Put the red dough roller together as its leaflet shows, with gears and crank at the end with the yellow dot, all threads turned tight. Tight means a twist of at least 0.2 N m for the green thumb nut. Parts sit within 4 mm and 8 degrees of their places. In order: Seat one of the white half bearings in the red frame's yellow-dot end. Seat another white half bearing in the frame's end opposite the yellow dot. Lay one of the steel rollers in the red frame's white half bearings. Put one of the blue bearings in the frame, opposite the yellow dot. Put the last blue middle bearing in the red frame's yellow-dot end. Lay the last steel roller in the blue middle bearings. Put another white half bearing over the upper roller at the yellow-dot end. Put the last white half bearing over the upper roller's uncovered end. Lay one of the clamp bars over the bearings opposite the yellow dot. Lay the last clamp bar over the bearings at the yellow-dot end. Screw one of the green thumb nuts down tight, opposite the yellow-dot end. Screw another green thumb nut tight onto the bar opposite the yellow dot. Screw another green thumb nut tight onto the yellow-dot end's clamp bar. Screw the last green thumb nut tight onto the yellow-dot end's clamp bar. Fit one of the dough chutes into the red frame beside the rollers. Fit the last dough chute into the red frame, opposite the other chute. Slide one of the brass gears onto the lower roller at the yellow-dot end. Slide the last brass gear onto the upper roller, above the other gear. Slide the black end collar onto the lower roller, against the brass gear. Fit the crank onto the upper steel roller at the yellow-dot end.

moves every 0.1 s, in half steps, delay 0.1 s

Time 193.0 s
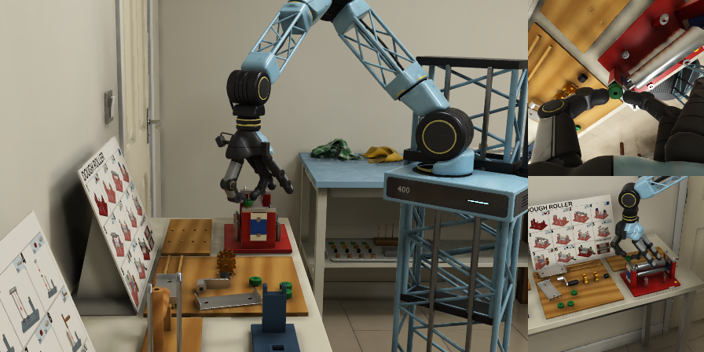C513 R489606650500600500564500577019t500478658i530625657m500520660r470625657e544478733

R502500501500474500500t500499500m500499500
R502502501500494500500t500501498i500498502m500495497r500498502
R501502498502522501500t500505496i500494505m500491495r500494505e504494491
R501500498500548500500t500508495i500493506m500487493r500493506
R501500498500574500500t500508496i500492506r500493506
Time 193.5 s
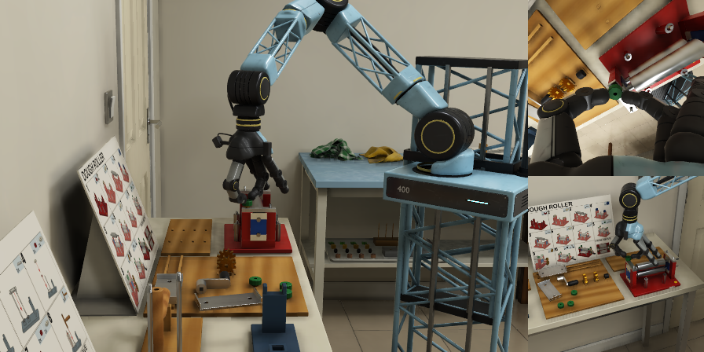C513 R489606650500600500561500579018t500477658i530621660m500519660r470621660e539485741

R501500498500590500500t500509496i500492506r500492506
R500500500500596500500i500492506m500486494r500492506
R500500500500596500500i500492505r500492506
R500500500500598500500i500492505r500492505e525466454
R500500500500600500500i500492505m500486493r500495503
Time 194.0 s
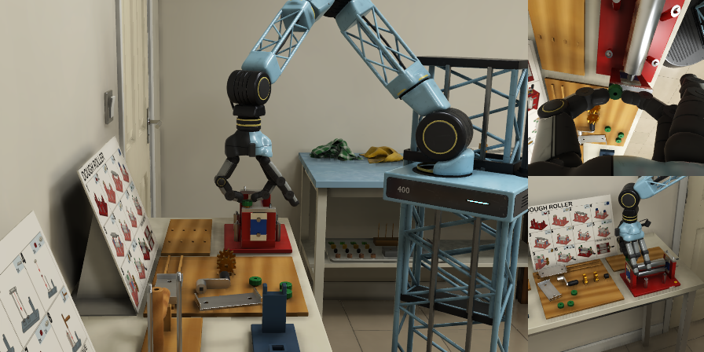C513 R489606650500600500600500509017t500478658i530609669m500518660r470610669e546475730

R498500499500600500500i500492505
R498500499500600500500i500493504r500496502
R500500500500602500500
R500500500500600500500r500495503e520482458
R500500500501598498500i500498501r500495502
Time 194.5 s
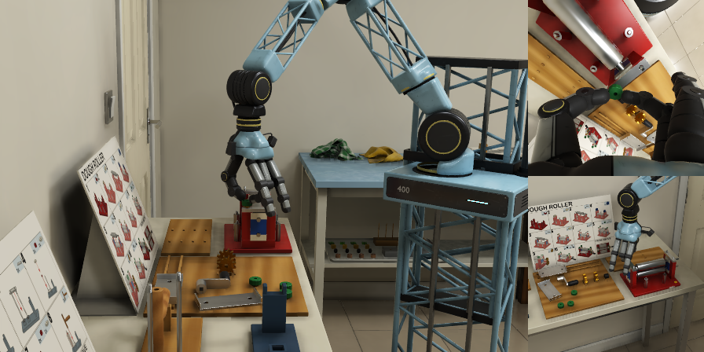C513 R489606650500600500567500425017t500478658i530599675m500519660r470603673e553467717

R499500502500598500500
R500500500500598500500
R500500500500596500500i500499500r500496502
R499500502500596500500
R499500502500598500500e515492469
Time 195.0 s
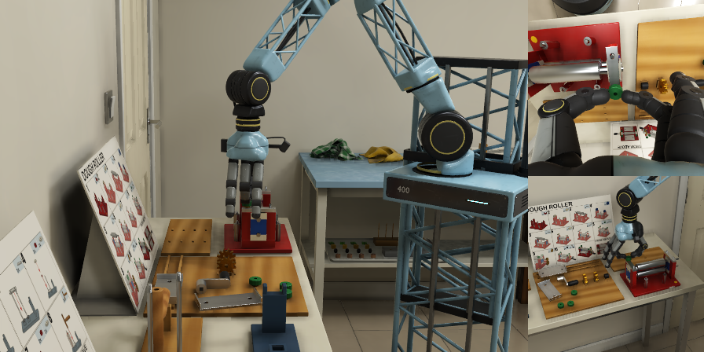C513 R489606650500600500484500401017t500478658i530597676m500519660r470597676e558463707

R499500502500598500500i500497501
R499500502500596500500
R500500500500596500500
R500500500500598500500
R500500500500598500500e511496474
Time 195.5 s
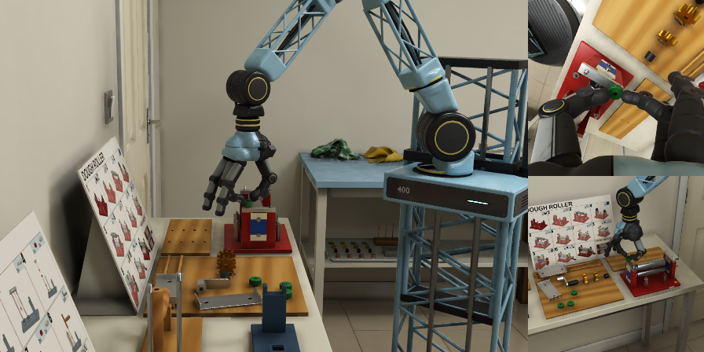C513 R489606650500600499413500451017t500478658i530594676m500519660r470595677e562461698

R500500500500596500500
R500500503500594500500
R502500501500592500500
R500500500500592500500
R500500500501594498500
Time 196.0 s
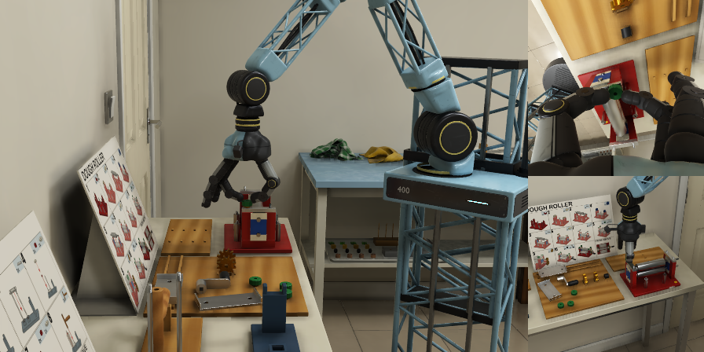C513 R489606650500600499406500535017t500478658i530594676m500519660r470595677e566460691

R500500500503594500500
R500500500502592501500e509498480
R500500500500592500500
R500500500500594500500
R500500500500594500500
